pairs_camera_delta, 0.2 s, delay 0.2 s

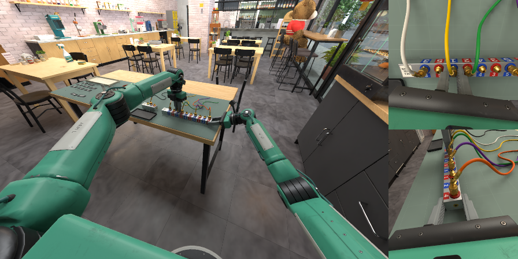R 100 -48 772, -85 7 51, 38 -59 71, 35. L -102 -129 823, 0 77 64, 83 35 -43, 15. Camera 478, 0 -77 -64

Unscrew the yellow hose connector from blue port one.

R: position x=+0 y=+0 z=+0 rotation rx=+0.0 ry=-0.1 rz=-0.1 grip=-10 | L: position x=+0 y=-1 z=+0 rotation rx=+0.0 ry=-39.4 rz=-32.6 grip=-7
